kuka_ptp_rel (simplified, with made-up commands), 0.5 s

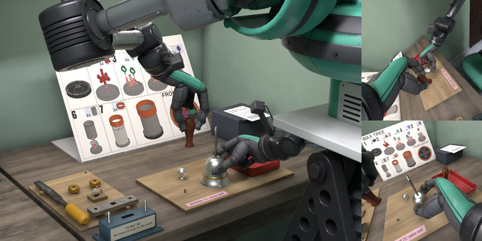R joints -13 -2 -16 90 -19 -17 80, 452 -43 51, 46 65 -61, 82 -57 1, 42, tips 16 18 124, 24 74 126, 7 77 125, -10 43 56, -22 42 51. L joints 63 38 -83 89 97 -53 -51, 440 42 170, 0 0 -100, 0 100 0, 18, tips 15 -31 124, 23 -63 125, 6 -65 125, -9 -40 59, -21 -40 53. Torso joints 461. Base. Camera -596 724 602, 80 -51 -32, -54 -84 0

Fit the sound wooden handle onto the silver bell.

R: PTP_REL {A1 -0.01, A2 -0.09, A3 0.03, A4 -0.07, A5 -0.10, A6 0.06, A7 -0.01}
R: GRIP(26.9)
L: PTP_REL {A1 4.97, A2 -10.60, A3 -0.86, A4 -4.47, A5 -1.97, A6 -1.25, A7 8.26}
L: GRIP(3.0)
L: SET_thumb({thumb_x -1.2, thumb_y -0.1, thumb_z 0.4})
L: SET_middle({middle_x 0.1, middle_y 0.1, middle_z 0.2})
L: SET_ring({ring_x -0.9, ring_y -1.3, ring_z -1.7})
L: SET_little({little_x -0.3, little_y -0.9, little_z -1.0})
